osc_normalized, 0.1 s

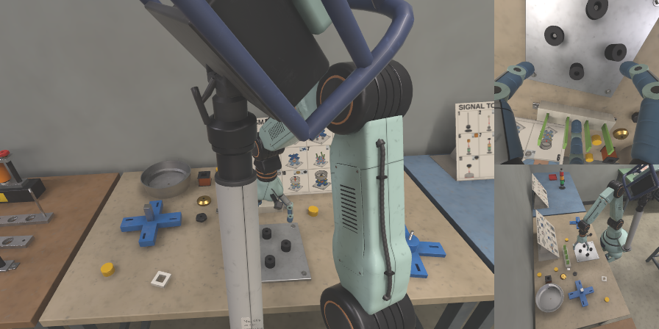R 338 143 101, 2 1 -100, 25 97 1, 124, tips 0 -70 147, 61 35 147, -60 34 147. Base. Camera -324 196 718, 84 0 -54, -3 -100 -5

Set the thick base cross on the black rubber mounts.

[0.000, 0.000, 0.000, 0.000, 0.000, 0.000, -0.75, 0.000, 0.000, 0.000, 0.000, 0.000, 0.000, 0.000, 0.000, 0.000, 0.004, 0.009, -0.001]
